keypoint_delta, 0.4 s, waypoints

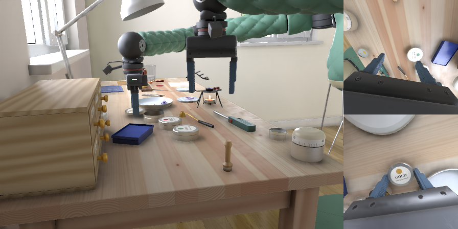R -129 229 947, 0 100 0, -18 0 98, 69. L 93 118 679, 1 100 0, -96 1 28, 84. Camera 253, -1 26 97, 100 2 0

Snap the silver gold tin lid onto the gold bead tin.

R552470465498501511504501490 L500500500501499500501499500
